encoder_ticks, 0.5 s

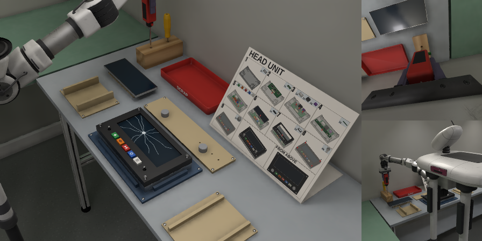R joints 7 112 -98 46 -69 99 40, 872 199 1097, 1 0 -100, 0 100 0, 42. Torso joints 641. Base. Camera 99 -1079 1804, 45 61 -65, 81 -58 1
2124,3317,935,2576,1262,3172,2500,42,641,0,0,2048

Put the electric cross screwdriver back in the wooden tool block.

2153,3275,923,2647,1245,3112,2530,32,641,0,0,2048
